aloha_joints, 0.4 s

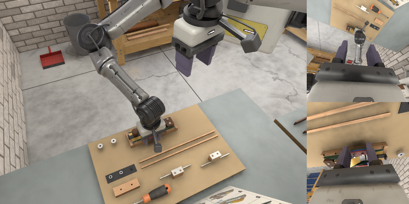R joints 63 33 -99 104 62 -74 21, 430 -120 70, 0 0 -100, 82 -57 0, 43. L joints 118 17 -95 101 117 -89 -29, 439 -1 502, 0 0 -100, 93 -36 0, 52. Torso joints 463. Base. Camera 807 115 808, -56 -33 -76, -52 86 0
[2.058, 0.304, -1.663, 1.762, 2.035, -1.546, -0.510, 0.55, 1.107, 0.578, -1.729, 1.815, 1.077, -1.287, 0.375, 0.46, 0.463, 0.000, 0.000, 0.000]

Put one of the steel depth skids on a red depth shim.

[2.058, 0.304, -1.663, 1.762, 2.035, -1.546, -0.510, 0.55, 1.109, 0.580, -1.728, 1.819, 1.079, -1.290, 0.376, 0.60, 0.463, 0.000, 0.000, 0.000]
